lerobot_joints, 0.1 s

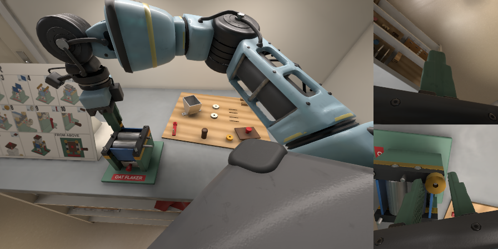R joints 141 21 -97 87 -71 92 0, 533 -80 132, 0 0 -100, 90 -43 0, 32. L joints 166 69 -98 113 120 -115 34, 374 362 248, 0 0 -100, 26 97 0, 0. Torso joints 361. Base. Head -42 44. Camera 191 -55 386, 54 -48 -69, -67 -75 0
{"right_j1.pos": 140.9, "right_j2.pos": 21.3, "right_j3.pos": -97.0, "right_j4.pos": 86.6, "right_j5.pos": -71.2, "right_j6.pos": 91.6, "right_j7.pos": -0.1, "right_grip.pos": 29, "left_j1.pos": 165.8, "left_j2.pos": 69.1, "left_j3.pos": -97.9, "left_j4.pos": 112.9, "left_j5.pos": 120.2, "left_j6.pos": -114.9, "left_j7.pos": 34.4, "left_grip.pos": 0, "t1.pos": 360.6, "forward.pos": 0.0, "left.pos": 0.0, "turn_left.pos": 0.0, "pan.pos": -41.8, "tilt.pos": 43.9}

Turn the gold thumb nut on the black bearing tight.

{"right_j1.pos": 138.8, "right_j2.pos": 21.2, "right_j3.pos": -94.0, "right_j4.pos": 86.2, "right_j5.pos": -73.1, "right_j6.pos": 94.1, "right_j7.pos": -26.0, "right_grip.pos": 0, "left_j1.pos": 165.8, "left_j2.pos": 69.2, "left_j3.pos": -97.8, "left_j4.pos": 112.9, "left_j5.pos": 120.2, "left_j6.pos": -114.9, "left_j7.pos": 34.4, "left_grip.pos": 0, "t1.pos": 360.6, "forward.pos": 0.0, "left.pos": -0.1, "turn_left.pos": 0.0, "pan.pos": -41.8, "tilt.pos": 43.9}
